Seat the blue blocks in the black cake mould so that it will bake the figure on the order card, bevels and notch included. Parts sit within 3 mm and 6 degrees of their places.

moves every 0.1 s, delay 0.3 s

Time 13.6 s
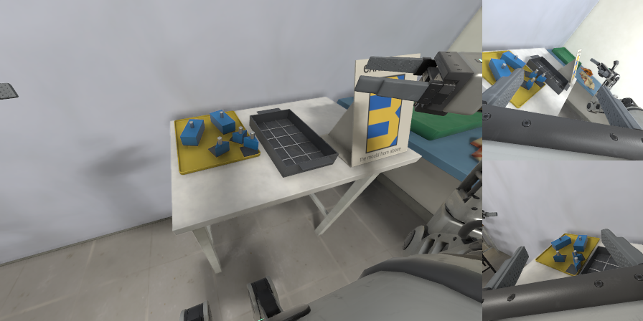C545 R554518327418507557557498582110e597583274 L422515305581507559555456429110e394573239 E482545

hold
R500498500 L500498500
R500493500e500493500 L500493500e500493500
R500486500e499486499 L500486500e500486500
R500480500e500480500 L500480500e500480500
R500476500e503476502 L500475500e498477501
R500475500e503476503 L500475500e498476501
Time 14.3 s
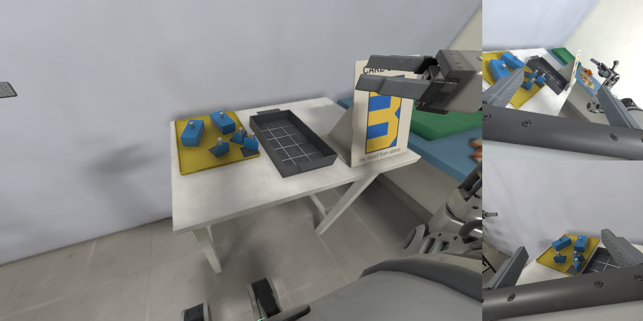C545 R554517327418507557557498582110e597584274 L422514305581507559555456429110e394573239 E482545

R500476500e502477502 L500476500e499477501
R500478500e500478500 L500479500e500479500
R500479500e499479499 L500479500e501479500
R500479500e500479500 L500478500e500479500
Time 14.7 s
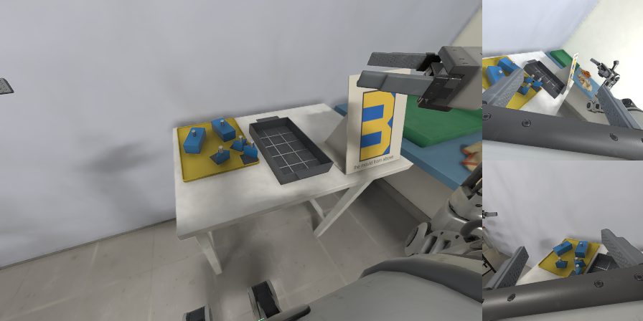C545 R554516327418507557557498582110e598583275 L422513305581507559555456429110e393572240 E482545

R500480500e499480500 L500480500e500480500
R500480500e500480500 L500480500e500480499
R500481500e499481499 L500481500e501481499
R500480500e500480499 L500480500e501480500
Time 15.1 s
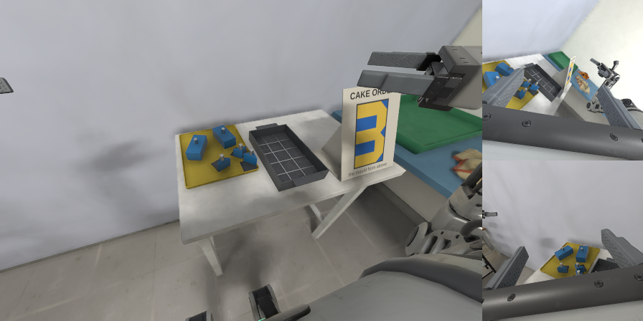C545 R554516327418507557557498582110e598583275 L421512305581507559555456429110e393572240 E482545

R500480500e499480499 L500480500e501480500
R500481500e498481498 L500481500e501481499
R500486500e495485496 L500487500e503485497
R500493500 L500493500
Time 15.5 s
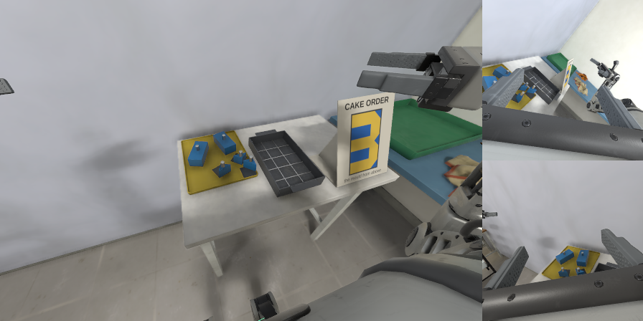C545 R554516327418507557557498582110e598583275 L421513305581507559555456429110e393572240 E482545

hold
hold
L500499500
hold
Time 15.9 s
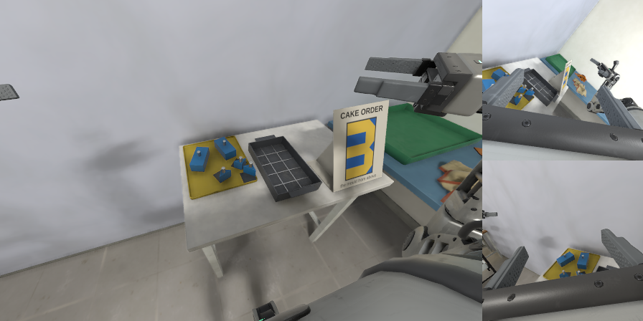C545 R554518327418507557557498582110e597583274 L422515305581507559555456429110e394573239 E482545

hold
B500500497
B500500489
B500500478
R501500500 B500500468
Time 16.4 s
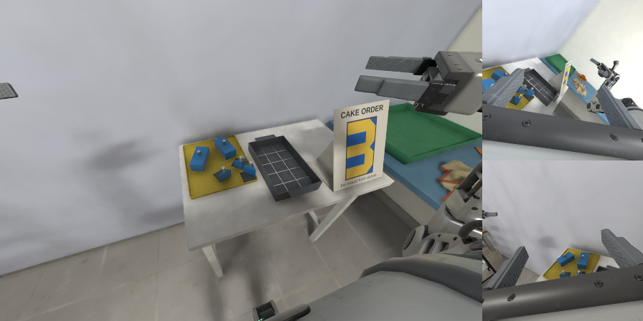C545 R554518327418507557557498582110e597583274 L422514305581507559555456429110e394572239 E482545

L501500501 B500500459
R501500500 B500500450
B500500442
B500500435
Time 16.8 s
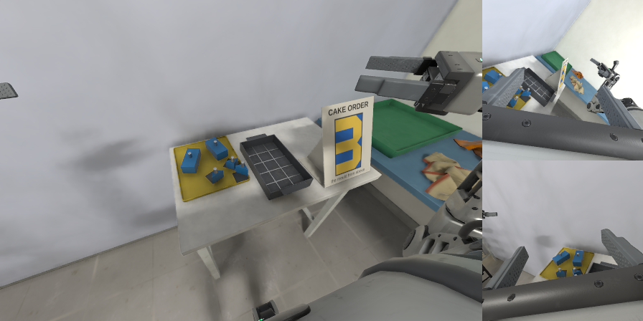C545 R554518327418507557557498582110e596583275 L422514305581507559555456429110e394572238 E482545

B500500429
R501500499 L501500500 B500500424
B500500420
B500500418
